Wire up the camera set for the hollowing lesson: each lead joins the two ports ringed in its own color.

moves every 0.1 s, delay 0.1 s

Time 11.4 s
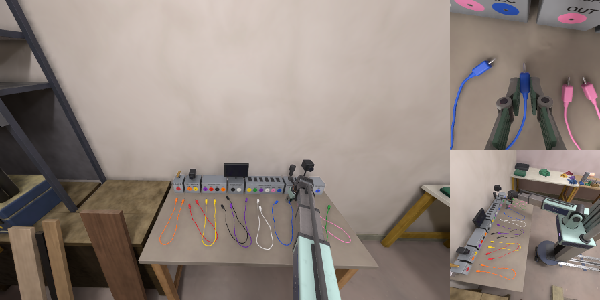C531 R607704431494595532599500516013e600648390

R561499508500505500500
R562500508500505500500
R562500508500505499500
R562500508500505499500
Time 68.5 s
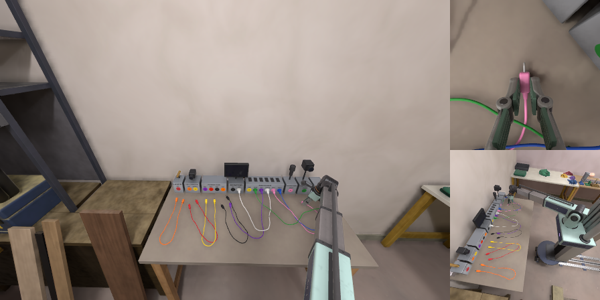C531 R633709431475595521565500576013e635652397

R486486507500520500500
R485492508500522500500
R485497508500522500500
R484500508500522500500
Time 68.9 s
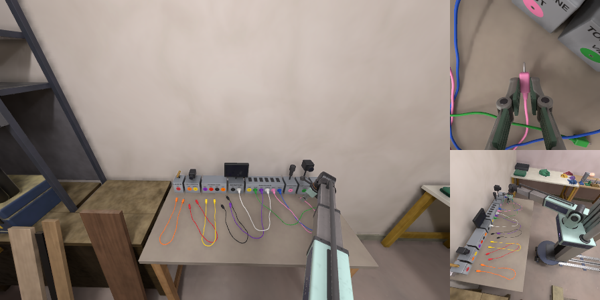C531 R629703433481595526580500561013e628647396

R484501508500522500500
R485501508500522500500
R485500508500522500500
R485500508500522500500
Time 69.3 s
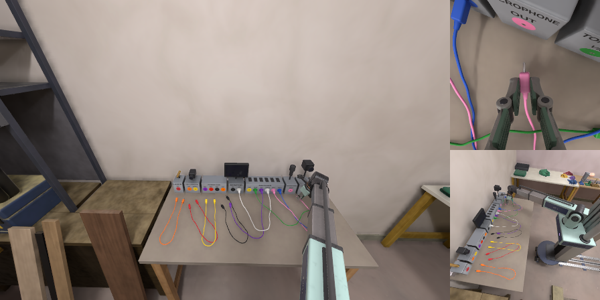C531 R623703436489595530594500534013e617647397

R485500509500522500500
R485500511500521500500
R488501515500517500500
R491500517500512500500
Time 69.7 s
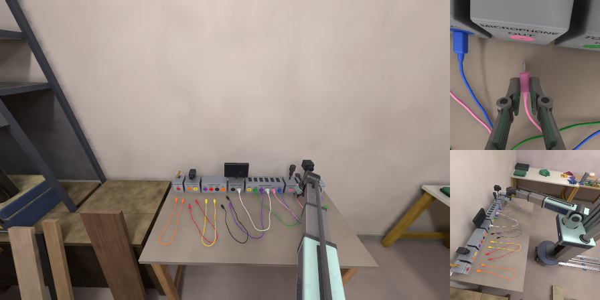C531 R618703439496595532599500511013e611647398

R496500513500507500500
R499500507
hold
hold
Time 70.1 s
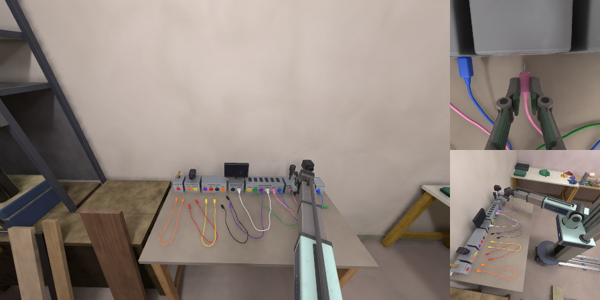C531 R616703443500595532600500500013e607647402

R500500503
R500499506
R500499509
R500500510
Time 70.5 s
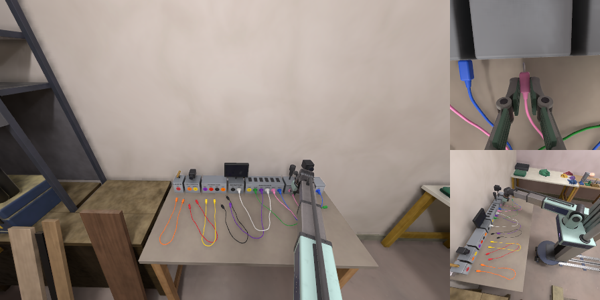C531 R616703444500595532600500500013e607647403

R500500511
R500500511501500500500
R500499513502500500500
R500499514
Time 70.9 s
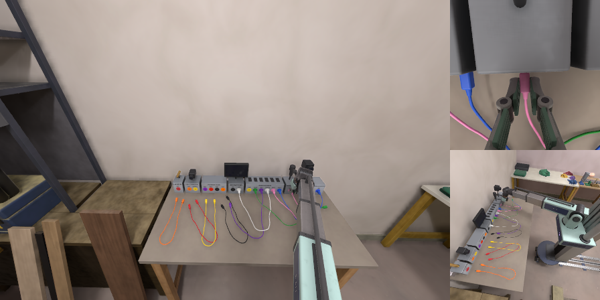C531 R616703448500595531600500500013e607647406

R500499516503500500500
R500499517
R500499515
hold
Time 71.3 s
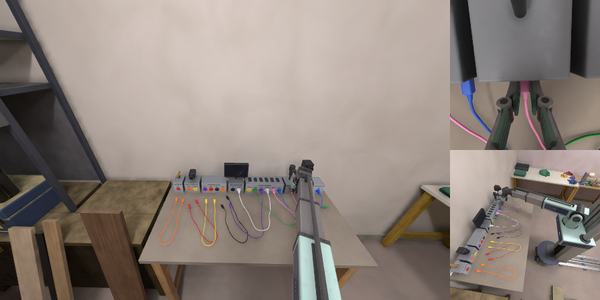C531 R616703450500595531600500500013e607647409

hold
R501499506503500500500
R500500499502500500500
R500500498
R500499498501499500500
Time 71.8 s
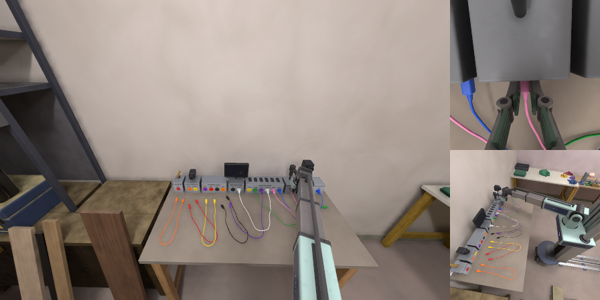C531 R616703449500595532600500499013e607647408

hold
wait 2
R499499499500500500517
R499499500
hold
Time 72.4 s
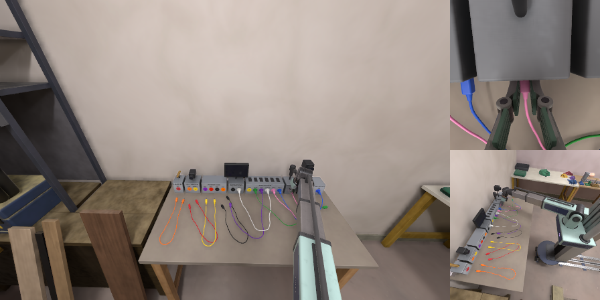C531 R616703449500595532600500500013e607647407

hold
hold
hold
hold
hold
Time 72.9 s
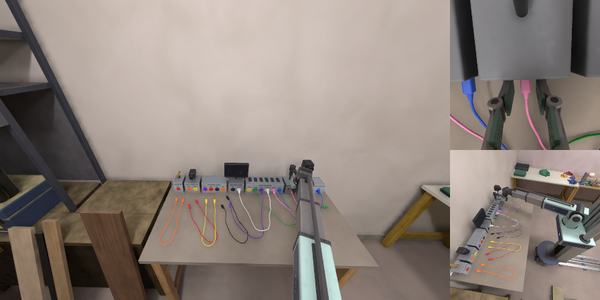C531 R616703449500595532600500500030e607647407

R500490498
R502480495500501500500
R509475490500507500500
R517478486500514500500
R524487485500520500500
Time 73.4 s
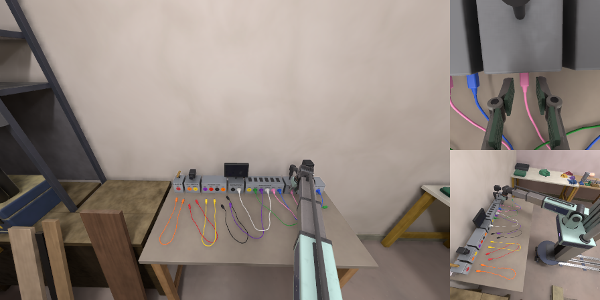C531 R617698447501595532600500498030e607643406

R527494486500522500500
R529500487500523500500
R530502487500523500500
R530502486500523500500
